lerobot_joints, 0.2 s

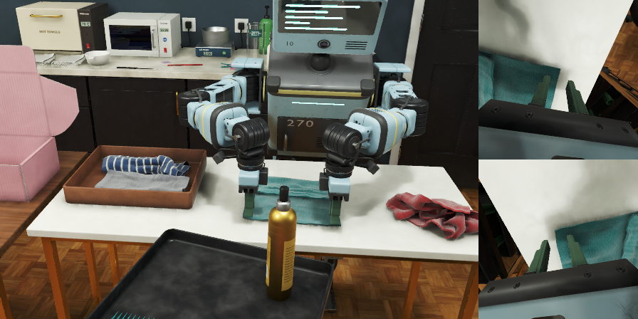R joints 129 26 -87 69 91 -95 -47, 644 -184 838, 1 0 -100, -100 0 -1, 33. L joints 131 2 -92 49 95 -92 -43, 653 34 837, 0 0 -100, 100 0 0, 31. Torso joints 264. Base. Camera 1700 -99 1477, -90 -10 -43, -11 99 1
{"right_j1.pos": 128.8, "right_j2.pos": 26.2, "right_j3.pos": -87.0, "right_j4.pos": 69.2, "right_j5.pos": 90.9, "right_j6.pos": -94.6, "right_j7.pos": -46.9, "right_grip.pos": 30, "left_j1.pos": 131.0, "left_j2.pos": 2.5, "left_j3.pos": -91.7, "left_j4.pos": 49.2, "left_j5.pos": 94.7, "left_j6.pos": -92.2, "left_j7.pos": -43.3, "left_grip.pos": 28, "t1.pos": 264.2, "forward.pos": 0.0, "left.pos": 0.0, "turn_left.pos": 0.0}

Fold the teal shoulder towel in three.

{"right_j1.pos": 128.7, "right_j2.pos": 26.3, "right_j3.pos": -87.1, "right_j4.pos": 69.2, "right_j5.pos": 90.8, "right_j6.pos": -94.5, "right_j7.pos": -47.0, "right_grip.pos": 30, "left_j1.pos": 130.9, "left_j2.pos": 2.4, "left_j3.pos": -91.7, "left_j4.pos": 49.1, "left_j5.pos": 94.5, "left_j6.pos": -92.1, "left_j7.pos": -43.2, "left_grip.pos": 28, "t1.pos": 264.3, "forward.pos": 0.1, "left.pos": -0.1, "turn_left.pos": 0.0}
